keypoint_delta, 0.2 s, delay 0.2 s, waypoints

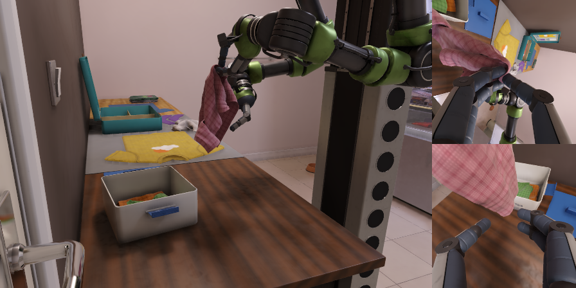R 30 210 920, -46 59 -66, -82 0 57, 41, tips 0 -29 146, 12 28 147, -12 28 147. L 18 35 821, -46 57 68, -33 -82 47, 0, tips 0 5 145, 12 -7 146, -12 -6 147. Base. Camera 425, 0 28 96, 100 -1 0

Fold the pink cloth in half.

R501501500494498502502498498t500500500i500500500m500500500 L499500500501500500501500500t500472482i500520490m500524487 B500500500
